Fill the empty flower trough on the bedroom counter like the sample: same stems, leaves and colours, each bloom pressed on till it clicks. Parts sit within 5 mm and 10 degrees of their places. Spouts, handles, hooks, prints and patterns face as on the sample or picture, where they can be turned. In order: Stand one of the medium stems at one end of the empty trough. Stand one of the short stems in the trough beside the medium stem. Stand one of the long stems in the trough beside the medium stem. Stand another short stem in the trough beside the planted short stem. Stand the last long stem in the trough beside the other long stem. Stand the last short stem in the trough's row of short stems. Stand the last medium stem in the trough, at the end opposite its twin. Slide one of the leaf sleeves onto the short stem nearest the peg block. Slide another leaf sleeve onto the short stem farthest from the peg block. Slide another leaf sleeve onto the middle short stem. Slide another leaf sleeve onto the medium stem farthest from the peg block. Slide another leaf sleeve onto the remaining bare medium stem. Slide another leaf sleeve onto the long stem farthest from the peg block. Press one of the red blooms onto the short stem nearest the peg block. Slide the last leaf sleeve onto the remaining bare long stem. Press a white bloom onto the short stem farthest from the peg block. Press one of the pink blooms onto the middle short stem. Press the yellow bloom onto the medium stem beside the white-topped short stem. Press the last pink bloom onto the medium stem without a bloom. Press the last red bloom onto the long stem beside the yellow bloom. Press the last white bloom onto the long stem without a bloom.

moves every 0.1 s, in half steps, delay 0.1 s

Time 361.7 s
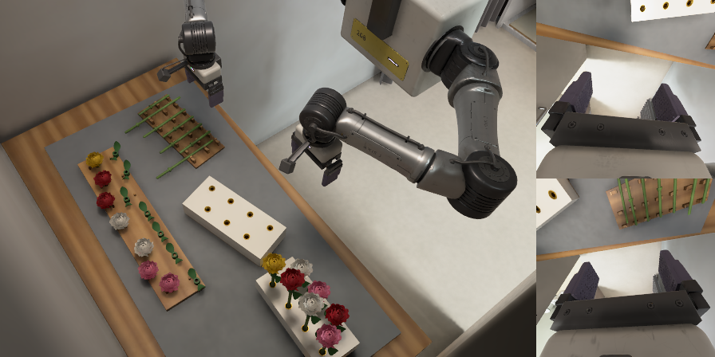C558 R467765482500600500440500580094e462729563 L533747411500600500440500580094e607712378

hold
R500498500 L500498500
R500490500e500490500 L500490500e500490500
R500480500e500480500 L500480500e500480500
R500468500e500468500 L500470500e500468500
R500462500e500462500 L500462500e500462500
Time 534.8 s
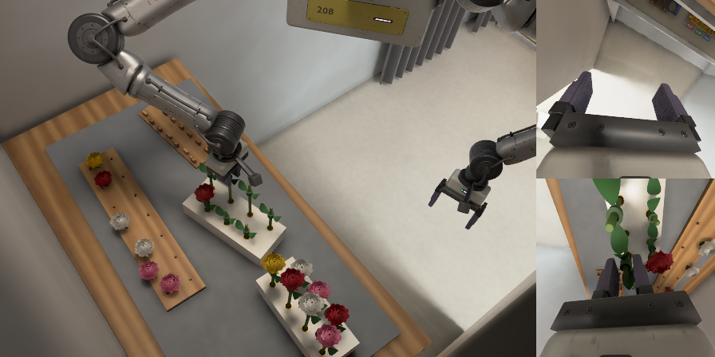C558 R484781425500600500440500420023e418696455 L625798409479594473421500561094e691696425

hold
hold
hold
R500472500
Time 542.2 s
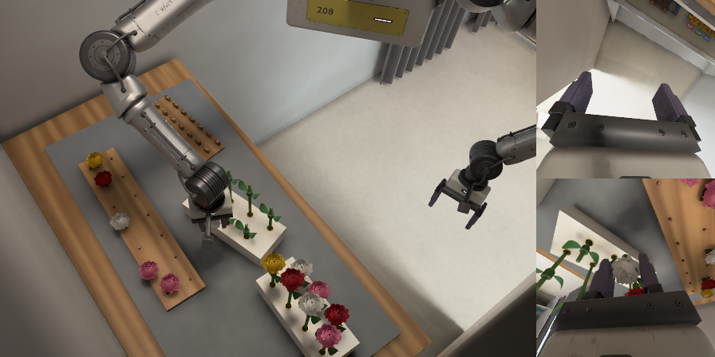C558 R477788397499600500401500484039e425699445 L625798409479594473421500561094e691696425

R583470505500538500500
R567478506500532500500
R549484504500522500500
R526490502500512500500
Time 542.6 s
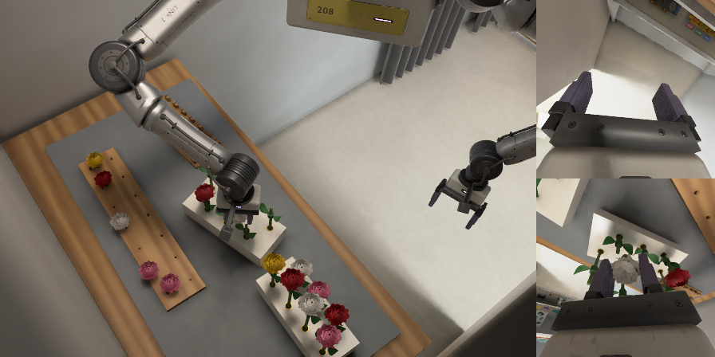C558 R492782398499600500400499508039e430701439 L625798409479594473421500561094e691696425

R514494501500506500500
hold
R502500502
hold
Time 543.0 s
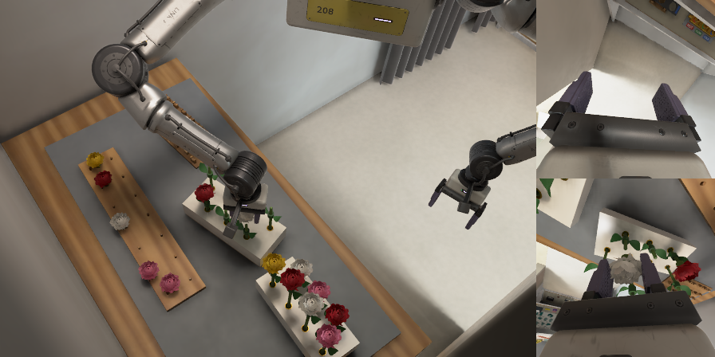C558 R495781398499600500401499513044e432702438 L625798409479594473421500562094e691696425

R500500500500500498497
hold
hold
R500500500500500500508
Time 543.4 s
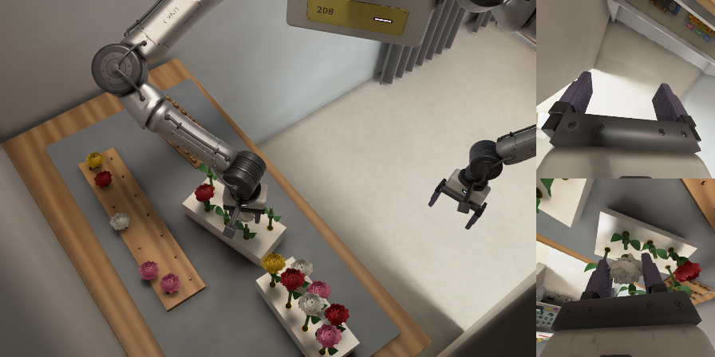C558 R495781398500600500401500513047e431702438 L625798409479594473421500562094e691696425

R500500500500500500508
R500500500500500500508
R500500500500500500508
R500500500500500500508
hold
R500504500500500500505
R500520500
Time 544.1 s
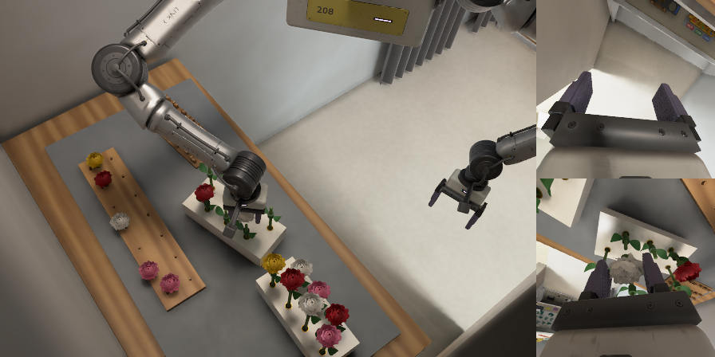C558 R495781398500600500401500513049e431702438 L625798409479594473421500561094e691696425

R500536500
R500536500
R500524500e510508495
R500518500
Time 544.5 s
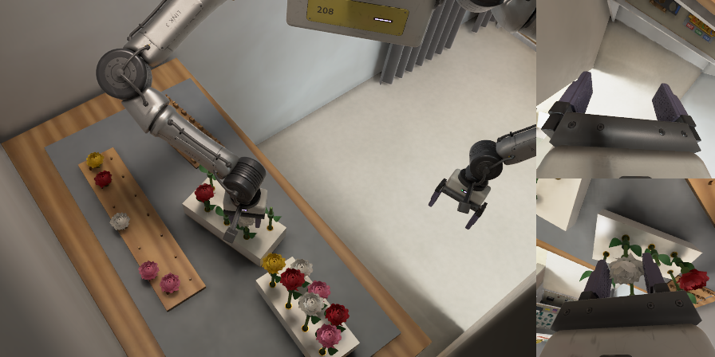C558 R495787398500600500401500513049e433705438 L625798409479594473421500561094e691696425

R500518500
R500520504
R500518504
R498518504
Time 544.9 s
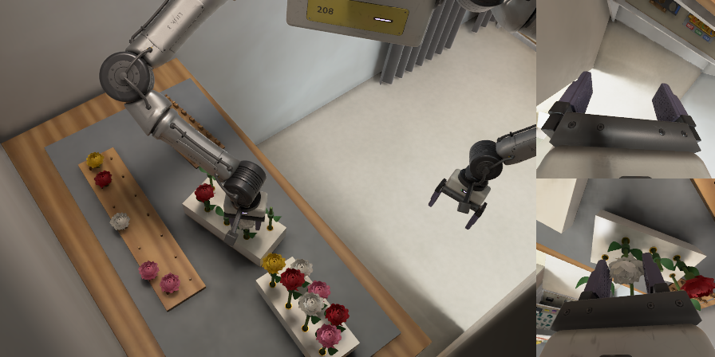C558 R495791399500600500401500513049e434706438 L625798409479594473421500562094e691695424

R498520504
R499520506
hold
hold
R501510506
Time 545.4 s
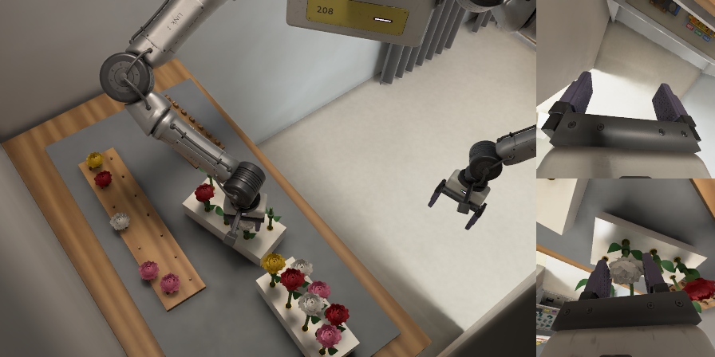C558 R495792398500600499401500513049e434707438 L625798409479594473421500562094e691695424

R500502504502500502510
R500500502502500502506
hold
R500500500
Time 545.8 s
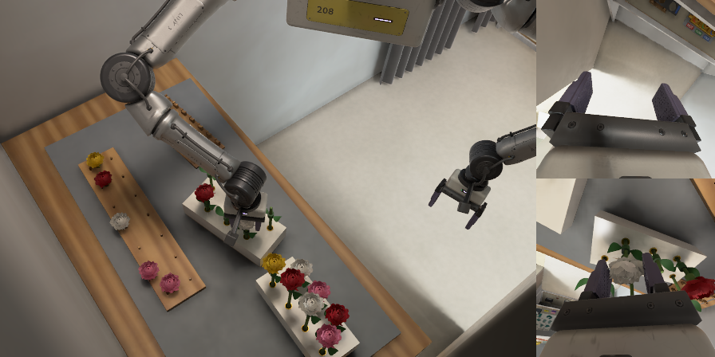C558 R495791398500600500401500513049e434707438 L625798409479594473421500561094e691696425

hold
hold
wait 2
R500470500
R496442496500498500506
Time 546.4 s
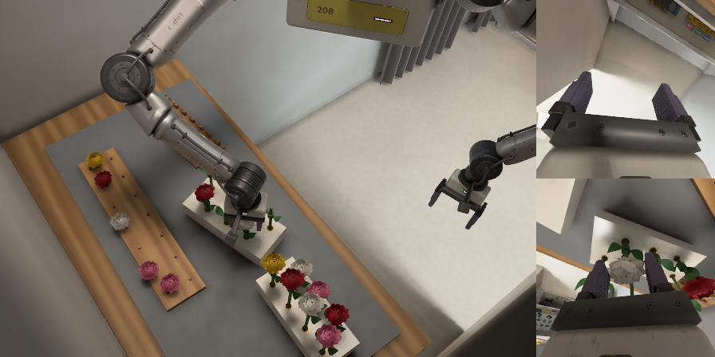C558 R495791398499600500401499513055e434707438 L625798409479594473421500561094e691695424

R479434486500488500500e476454498
R460450475500476500500
R445474467500466500500
R439498463500462500500
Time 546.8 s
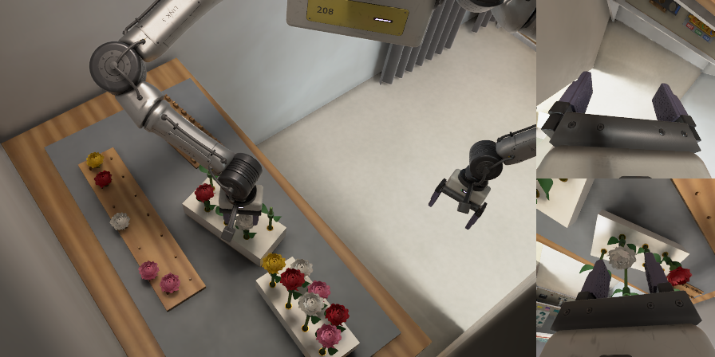C558 R491780396499600500400499504057e430699438 L625798409479594473421500562094e691696425

R438514461500460500500
R438522461500460500500
R438534459500460500500
R436546461500460500500
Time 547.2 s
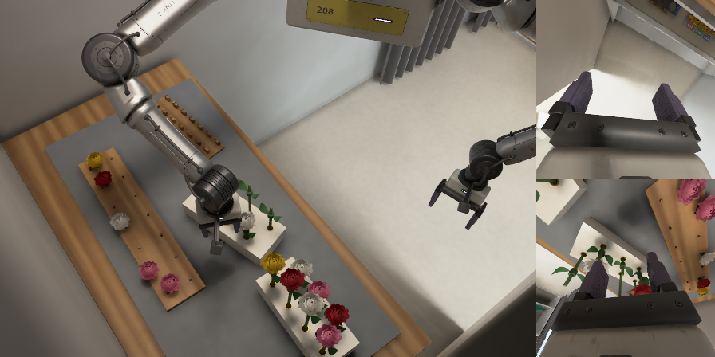C558 R478782388500600500403500477061e428696439 L625798409479594473421500561094e691696425

R438554461500460500500
R438556461500460500500
R438556461500460500500
R438556461500460500500
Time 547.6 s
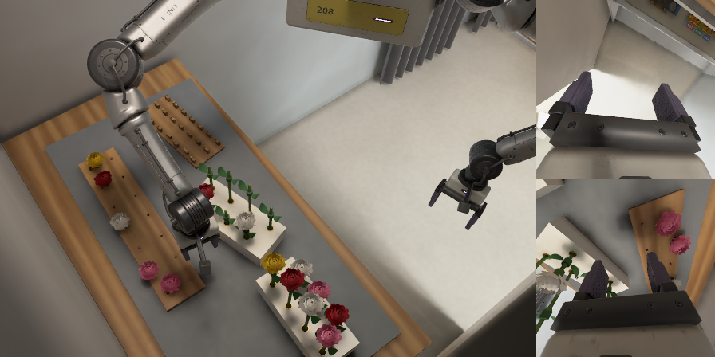C558 R465792380500600501413500451061e430700438 L625798409479594473421500561094e691696425

R436558461500460500500
R441554463498460500500
R451544470498468500500
R466532479500476500500
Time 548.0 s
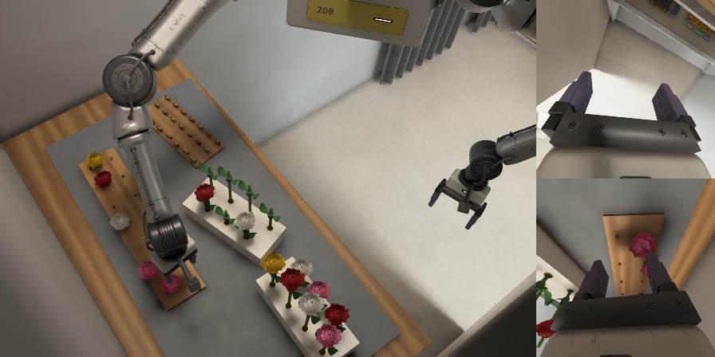C558 R453803372500600501430501429061e437707435 L625798409479594473421500561094e691696425

R481520486500486502500
R489510491498492502500
hold
hold
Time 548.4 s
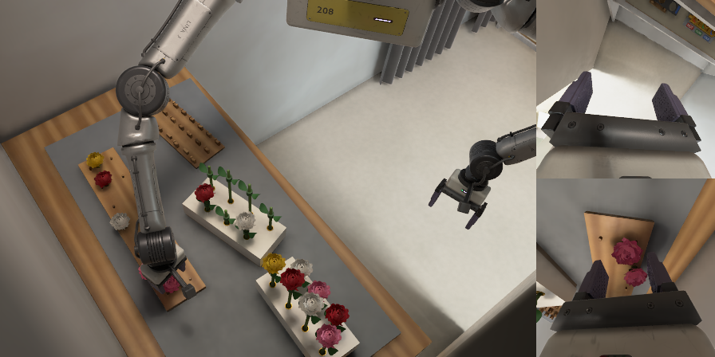C558 R448808369500600500439500421061e442711433 L625798409479594473421500561094e691696425

hold
hold
hold
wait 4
R502522498
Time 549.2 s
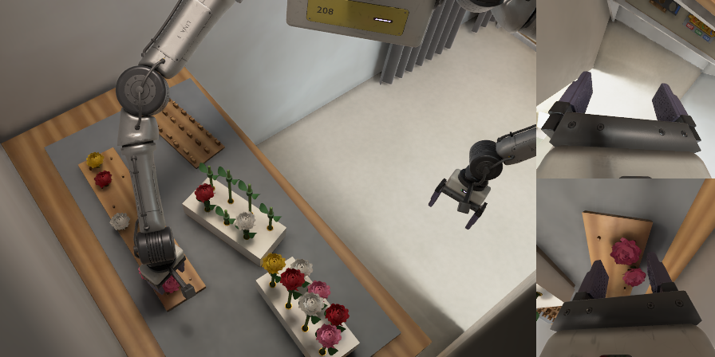C558 R447808369499600500439500420061e442711433 L625798409479594473421500562094e691696425

R504542498
R506552499502500498500
R502544500
R498526498
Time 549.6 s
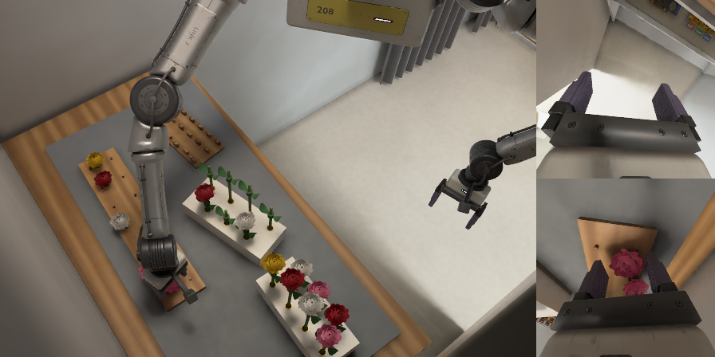C558 R448816369500600501439501421061e448717432 L625798409479594473421500561094e691696425

R500510500
hold
R500500500498500500497
hold
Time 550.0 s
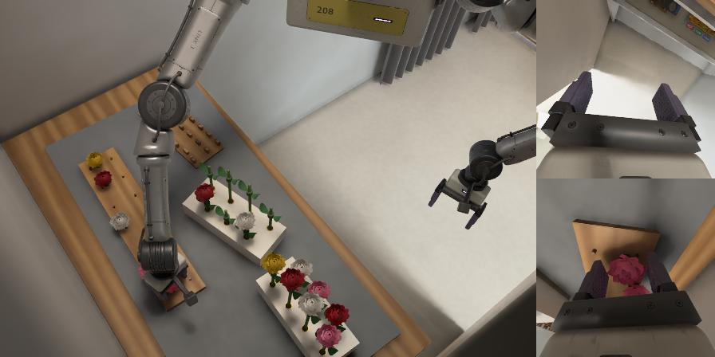C558 R448818369500600501439501421061e452720431 L625798409479594473421500562094e691696425

R500500500500500500500
R498500500502500500496
hold
R500500500500500500497
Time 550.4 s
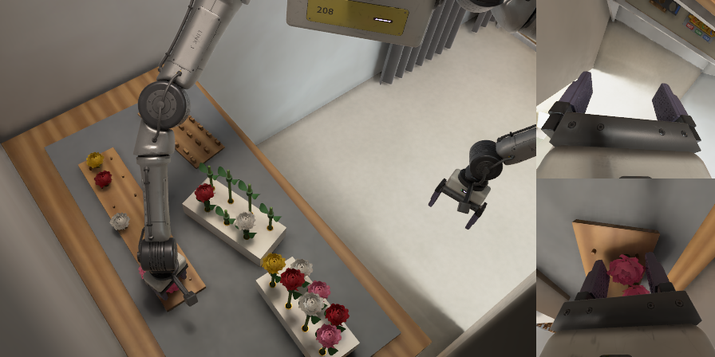C558 R448818369500600501439501421057e452720431 L625798409479594473421500562094e691696425

hold
R500500500500500500497
hold
R500500500500500500497
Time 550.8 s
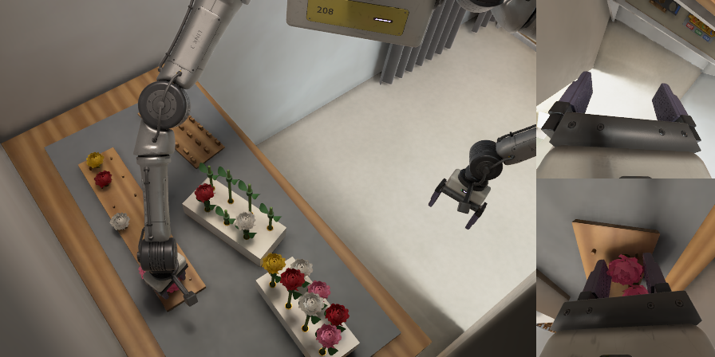C558 R448818369500600501439501421051e452720431 L625798409479594473421500561094e691696425

hold
hold
R500500500500500500497
hold
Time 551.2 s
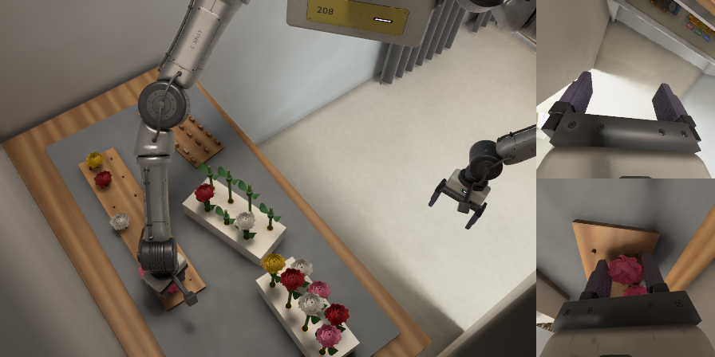C558 R448818369500600501439501421047e452720431 L625798409479594473421500561094e691696425

hold
R500500500500500500497
hold
hold
R500500500500500500497
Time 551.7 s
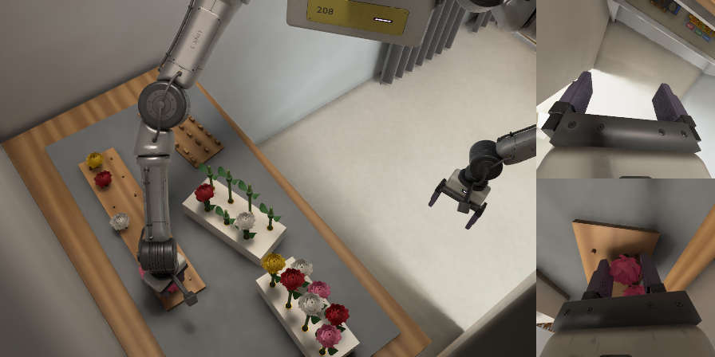C558 R448818369500600501439501421043e452720431 L625798409479594473421500561094e691696425

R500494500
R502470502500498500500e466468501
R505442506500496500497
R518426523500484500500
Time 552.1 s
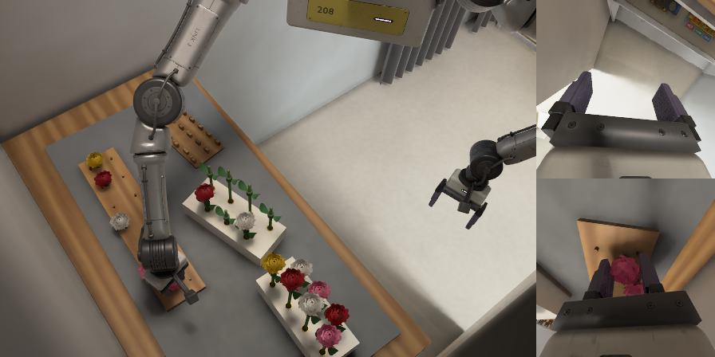C558 R448815369500600500440501420040e450717431 L625798409479594473421500561094e691696425

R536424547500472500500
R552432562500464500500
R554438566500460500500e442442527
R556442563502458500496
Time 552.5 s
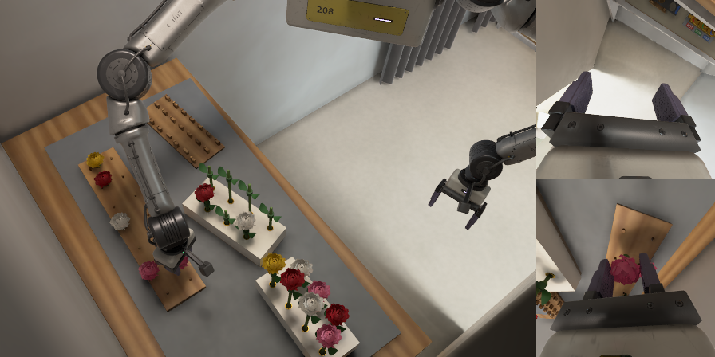C558 R456800378500600500457500410041e434704437 L625798409479594473421500562094e691695425

R554440564502458498508
R554442566502460498508
R554442566500460500500
R556442563500460500500
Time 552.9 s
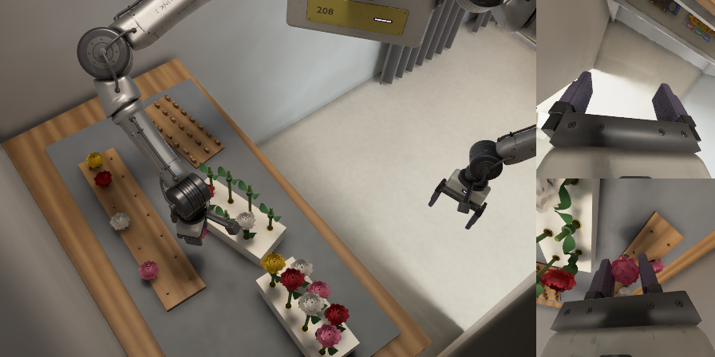C558 R467788391500600500484500401038e425695442 L625798409479594473421500562094e691696425

R556444563502460500500
R554450566502460500500e488470505
R551462560502462500500
R534496539500474500500
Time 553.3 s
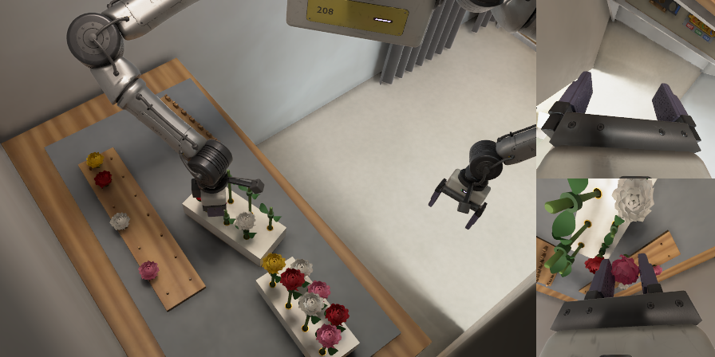C558 R478777404500600500513500401038e421689445 L625798409479594473421500562094e691696425

R518528521500486500500
R507534507
R502520502
R500508500
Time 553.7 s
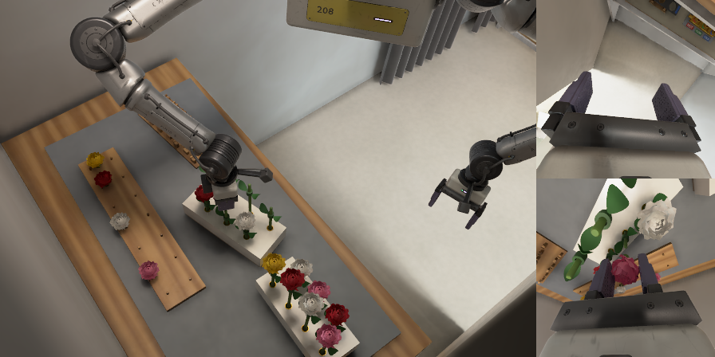C558 R482780408500600500522500402038e422690444 L625798409479594473421500562094e691696424

hold
hold
hold
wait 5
R500520500500500500505
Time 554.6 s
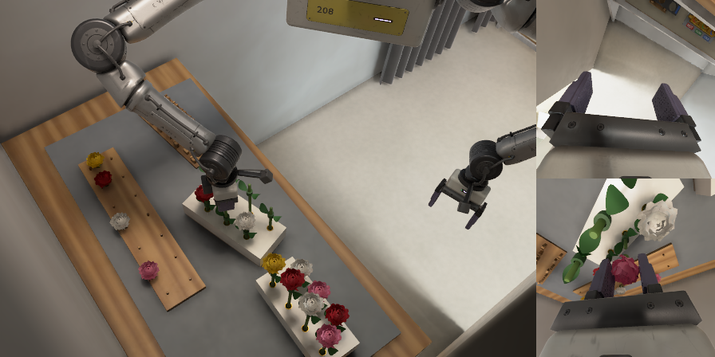C558 R482781408500600500522500402038e423691444 L625798409479594473421500561094e691695425

R502538500
R504538500
R502526500500500500505
R500518500500500500505
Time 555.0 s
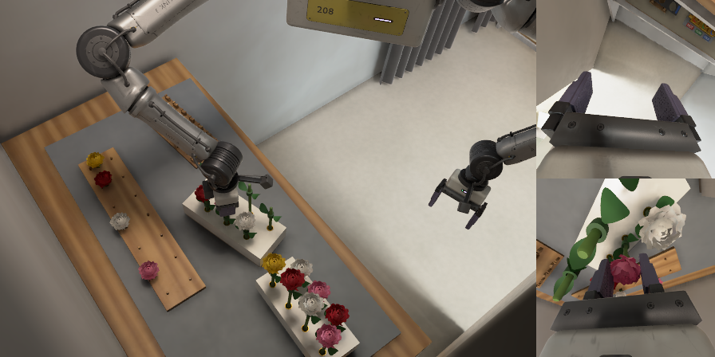C558 R482787408500600500522500402041e424694443 L625798409479594473421500561094e691696425

R498518502500500500505
R500518502500500500505
R500518504500500500505
R498518504500500500505
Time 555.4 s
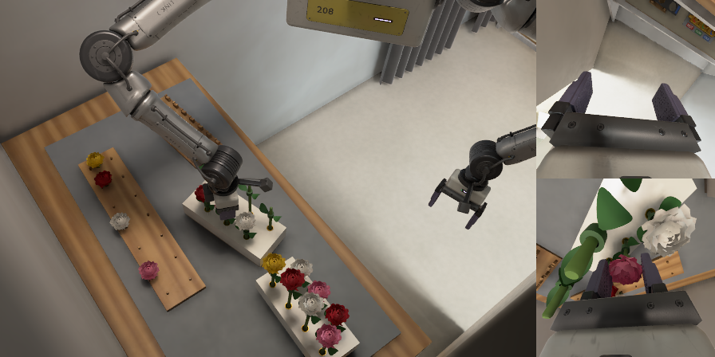C558 R482791408500600500522500402046e425696443 L625798409479594473421500561094e691696425

R498518504500500500505
R499518506
R501518506500500500505
hold
hold
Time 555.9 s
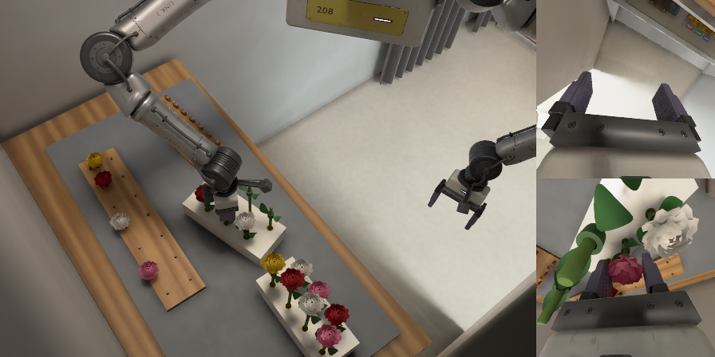C558 R482792408500600500522500402048e425697443 L625798409479594473421500562094e691696424

R500508502
R500500500502500500510
R500498500500500500507
hold
hold
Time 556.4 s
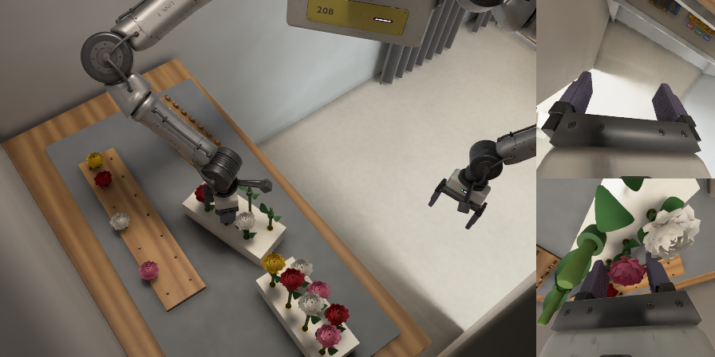C558 R482792408500600501522501402058e425697443 L625798409479594473421500561094e691696425

hold
hold
hold
hold
R500470498
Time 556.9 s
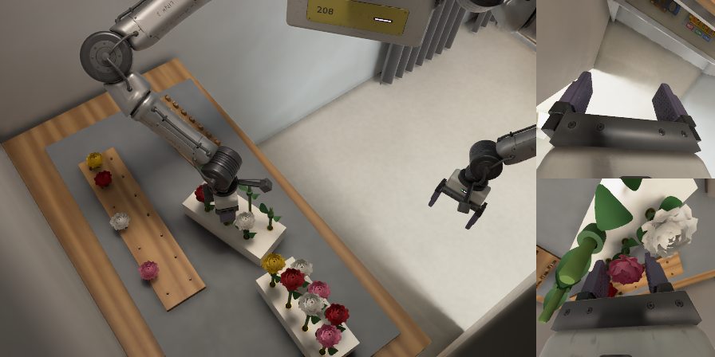C558 R482791408500600500522500402055e425697443 L625798409479594473421500561094e691695425

R500436498
R496404498e475444510
R489398507502502500506e469438519
R458428522502510500500e460450546
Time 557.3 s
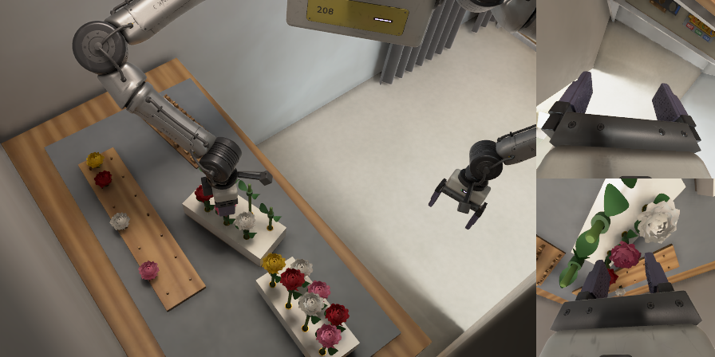C558 R481780408500600500522500402055e422691444 L625798409479594473421500562094e691695425

R425472541502520500500e450470577
R404512554500524500500e452486592
R402532555500526500500
R402542553500526500500
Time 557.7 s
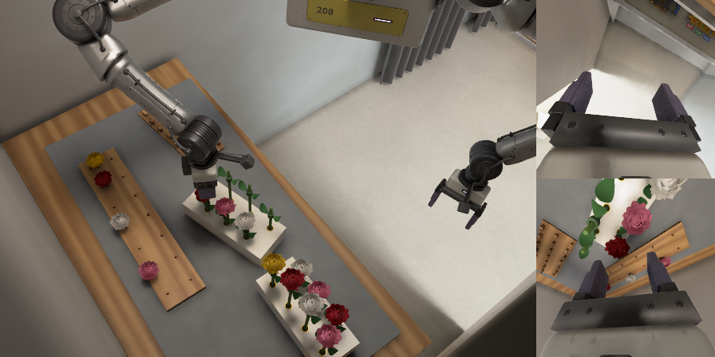C558 R469772415500600500511500401061e413683458 L625798409479594473421500562094e691696425

R402544553500526500500
R402544555500526500500
R402544553500524500500
R402544553500524500500
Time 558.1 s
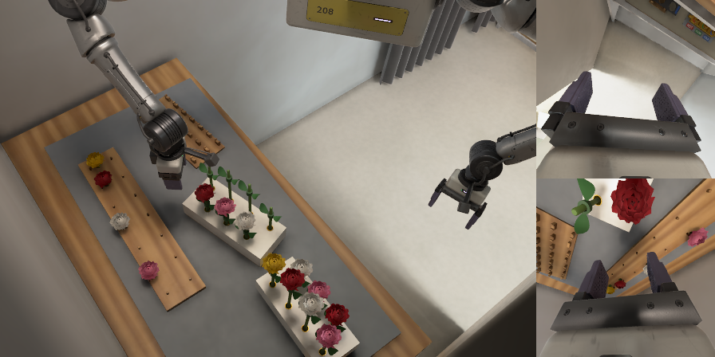C558 R449780426500600500492500400061e408683475 L625798409479594473421500562094e691695425

R402542553500526500500
R402542553500526500500e494492543
R402542553500526500500
R402542551500526502500
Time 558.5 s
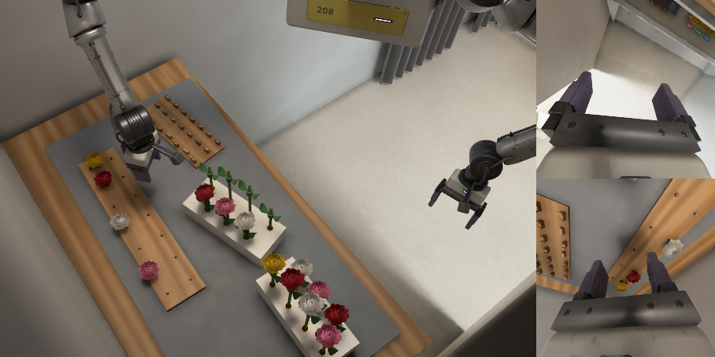C558 R429789437501600500475501403061e406682487 L625798409479594473421500562094e691696425

R402542555500526502500
R404542552500524500500
R402542551500524500500
R402542551500524500500
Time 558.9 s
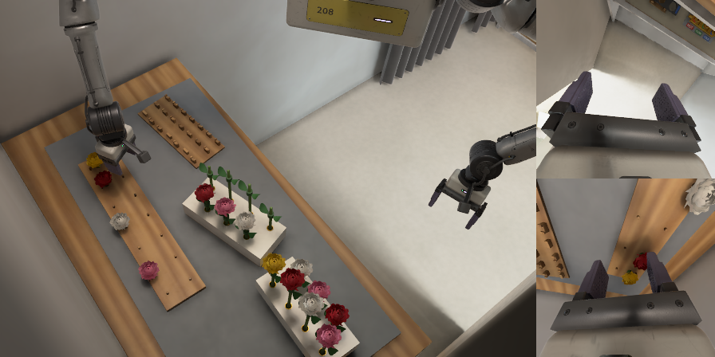C558 R409798448501600500457501410061e406683492 L625798409479594473421500561094e691696425

R406542550500524502500
R423534541500520502500
R446524529500516502500
R469514517
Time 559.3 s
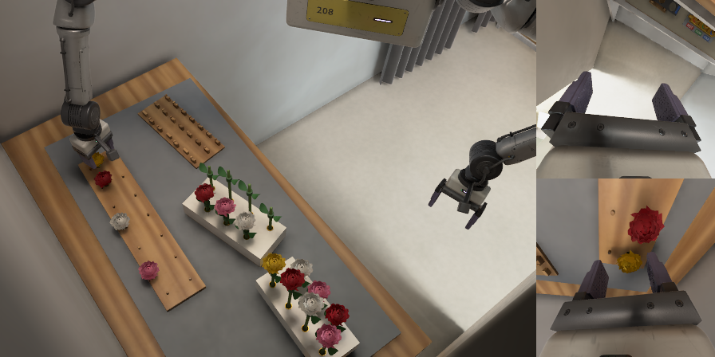C558 R390806458500600500443501418061e407688492 L625798409479594473421500561094e691696425

R483508510500504500500
hold
R498500500
hold
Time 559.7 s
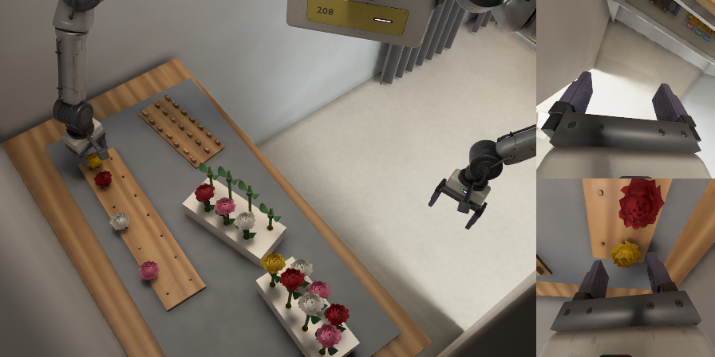C558 R386808461500600500440500420061e407690492 L625798409479594473421500561094e691696425

hold
hold
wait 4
R500522502
R500542502
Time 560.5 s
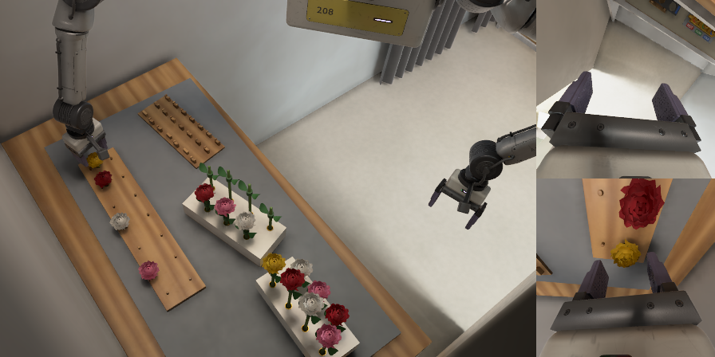C558 R386808461500600500440500420061e407690492 L625798409479594473421500562094e691696425

R502552502
R502544500
R500526500
hold
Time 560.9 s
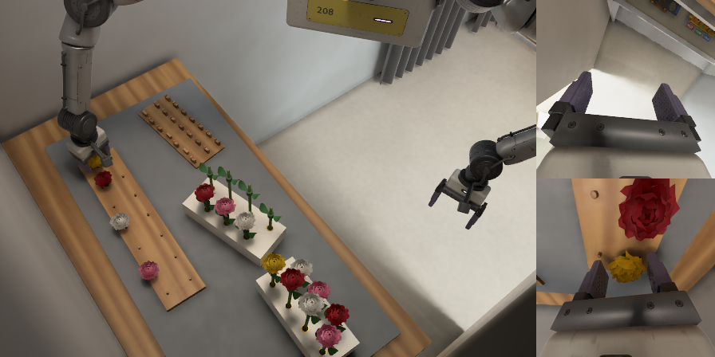C558 R386818461500600500440501420061e409698488 L625798409479594473421500561094e691696425

R498500500
R498500500500502500497
R500500500500502500496
R500500500
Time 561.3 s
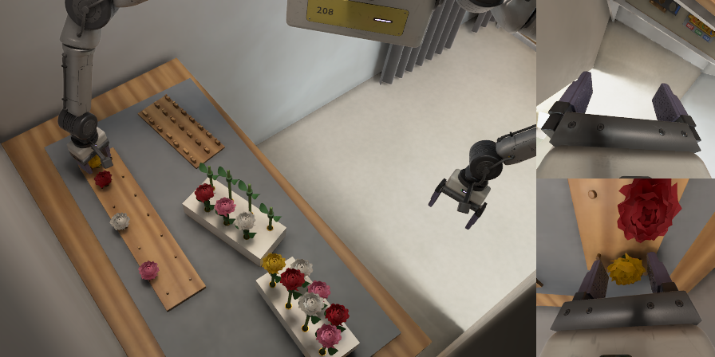C558 R386818461500600500439500421061e410699488 L625798409479594473421500561094e691696425

hold
hold
R500500500500500500497
hold
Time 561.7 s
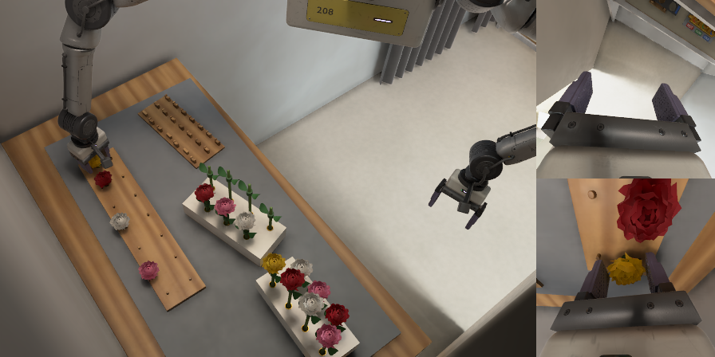C558 R386818461500600500439500421054e410699488 L625798409479594473421500561094e691696425

R500500500500500500497
hold
R500500500500500500497
hold
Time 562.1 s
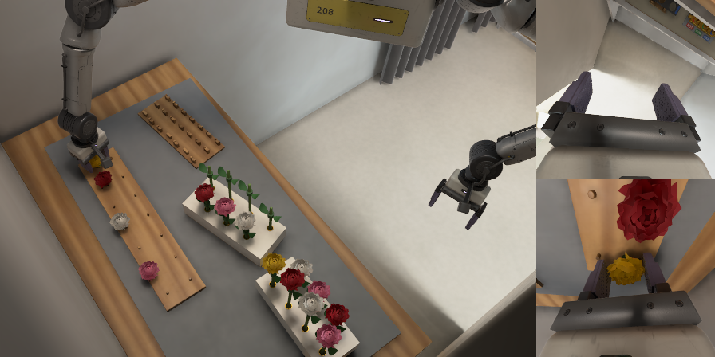C558 R386818461500600500439500421049e410699488 L625798409479594473421500561094e691696425

R500500500500500500497
hold
hold
R500500500500500500497
hold
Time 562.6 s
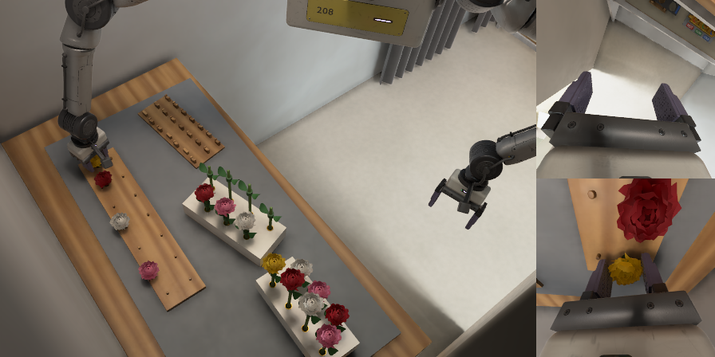C558 R386818461500600500439500421046e410699488 L625798409479594473421500561094e691696425

hold
R500500500500500500497
hold
hold
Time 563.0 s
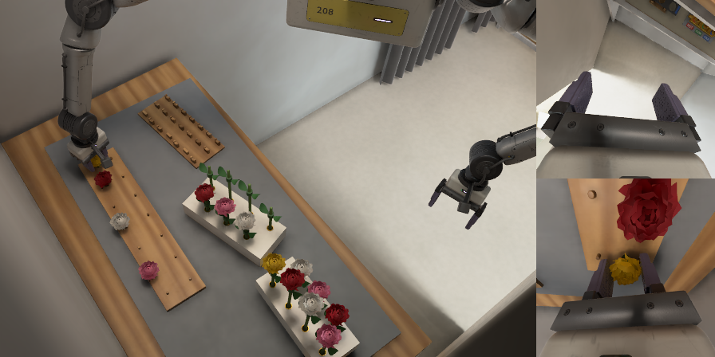C558 R386818461500600500439500421041e410699488 L625798409479594473421500561094e691696425

R500500500500500500497
R502494500
R504470498
R510444495500500500497
R533430483
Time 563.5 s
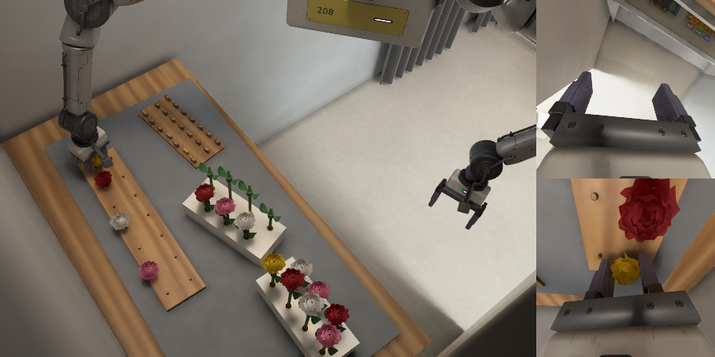C558 R386816461500600500439500421039e409697488 L625798409479594473421500561094e691696425

R564430472
R587438460
R595448460
R597454458
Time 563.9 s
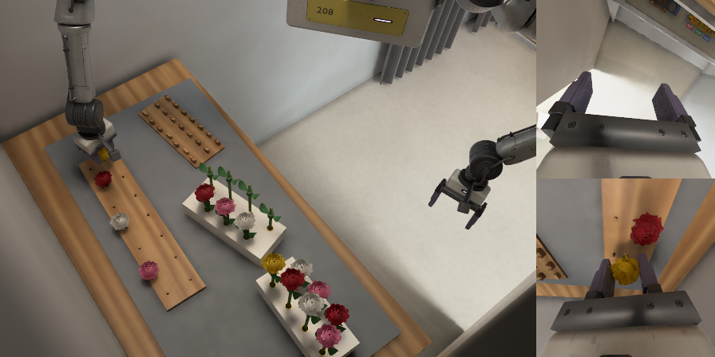C558 R397802456500600500439500421038e406684494 L625798409479594473421500562094e691696425

R597454456e498484496
R597454456e499490486
R597456456
R599458457
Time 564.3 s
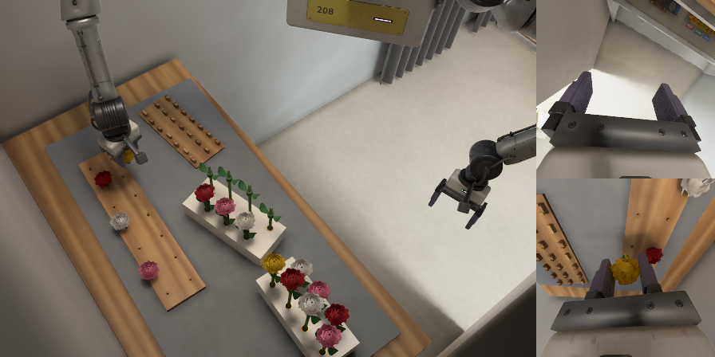C558 R417792447500600500439500421038e405681494 L625798409479594473421500561094e691695425

R599456457
R597454456
R597456456
R597456456
